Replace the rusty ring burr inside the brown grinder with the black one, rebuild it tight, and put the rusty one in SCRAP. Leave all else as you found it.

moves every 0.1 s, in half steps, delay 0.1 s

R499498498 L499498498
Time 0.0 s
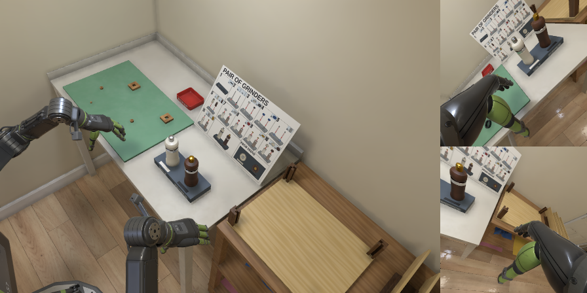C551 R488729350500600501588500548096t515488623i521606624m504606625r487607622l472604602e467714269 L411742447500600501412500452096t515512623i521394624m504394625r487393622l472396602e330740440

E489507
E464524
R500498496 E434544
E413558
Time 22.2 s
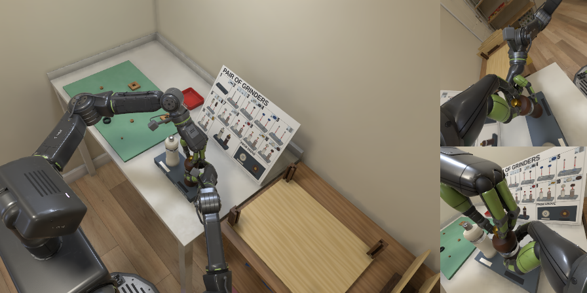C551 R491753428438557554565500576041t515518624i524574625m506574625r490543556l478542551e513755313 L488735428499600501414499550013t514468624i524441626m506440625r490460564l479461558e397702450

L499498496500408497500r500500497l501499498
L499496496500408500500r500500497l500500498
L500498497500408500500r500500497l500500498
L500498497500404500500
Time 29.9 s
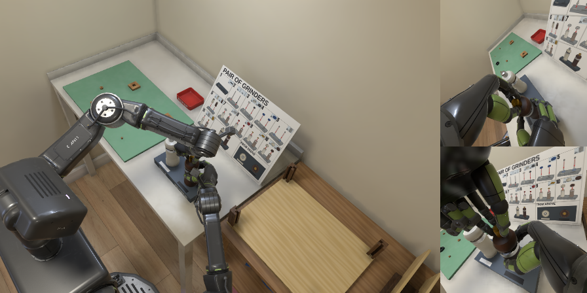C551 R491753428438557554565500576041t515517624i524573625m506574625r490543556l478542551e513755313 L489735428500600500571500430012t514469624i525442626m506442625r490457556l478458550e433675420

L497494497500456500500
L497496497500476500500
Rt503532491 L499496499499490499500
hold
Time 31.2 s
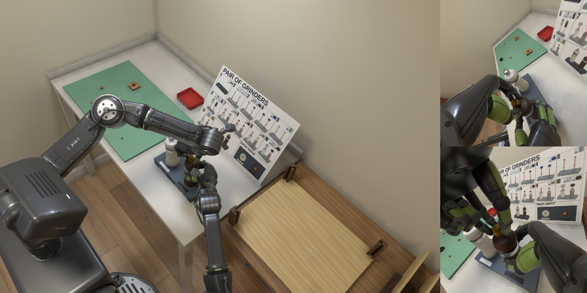C551 R491753428438557554565500576041t516517624i524573625m506574625r490543556l478542551e513756313 L489735428500600500552500415027t514475625i525434626m506434625r490458557l478459552e427671423

L499498499499610501500m500499500r500501506l500501503
L499498499499610501500r500500504
L499500499500612500500r500500504l500500502e413508556
L496498499500610500500
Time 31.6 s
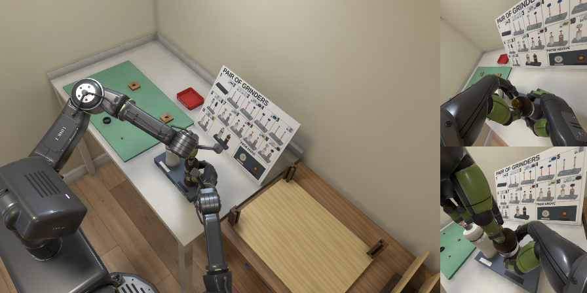C551 R491753428438557554565500576041t516517624i524573625m506574625r490543556l478542551e513756313 L489735428499600500473500404029t515475625i524431626m506431625r490459563l478460555e410670434

L496498499499608501500r500500502e413532554
L499500499497604500500r500500501l500500502
L500500500499598499500
L500498500499594499500e456546532
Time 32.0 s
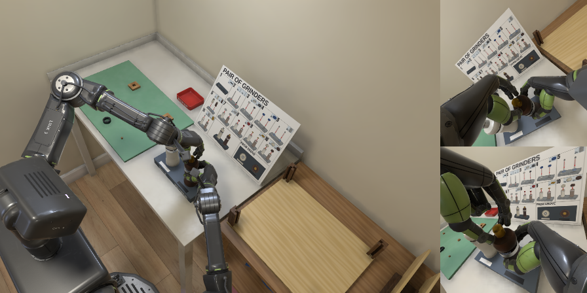C551 R491753428438557554565500576041t516517624i524573625m506574625r490543556l478542551e513756313 L489735428499600500413500451029t515475625i524431626m506431625r490460566l478460558e394678444

L500498500499588501500l501501501
L500498497499584501500e492564524
L500500497497588500500e512590524
L501500499497592500500e534602518
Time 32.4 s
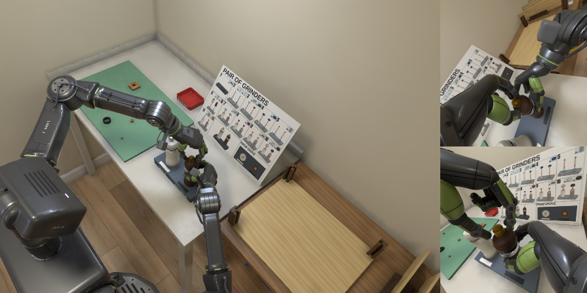C551 R491753428438557554565500576041t516517624i524573625m506574625r490543556l478542551e513756313 L489734428499600501401499515029t515475625i524431626m506431625r490460566l479461560e392691449

L500500497499598501500e557588504
L499500496500604500500
L499498496500596500500
L500496494500578500500
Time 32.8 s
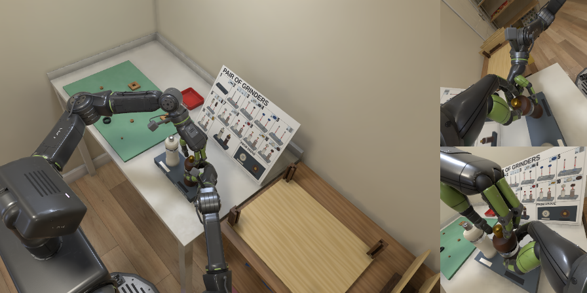C551 R491753428438557554565500576041t516517624i524573625m506574625r490543556l478542551e513755313 L489734428500600500436500577029t515475625i524431626m506431625r490460566l479461560e405704448

L500496497500554500500
L500498497501532501500
L499498499501516501500
hold
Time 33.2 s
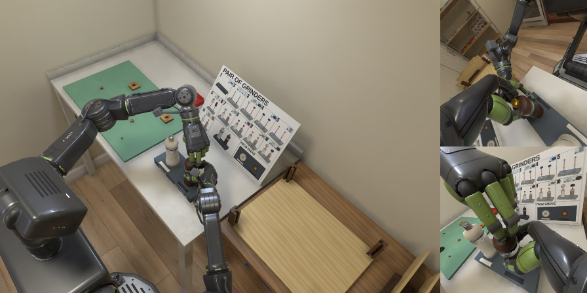C551 R491753428438557554565500576041t516517624i524573625m506574625r490543556l478542551e513755313 L489734428500600499466501594029t515475625i524431626m506431625r490460566l479461560e413705444

hold
L500498497501498499500t500497500i500505499m500502500
L500498497501496499500t500494500i500507499m500505500
L500498497500492500500i500506500
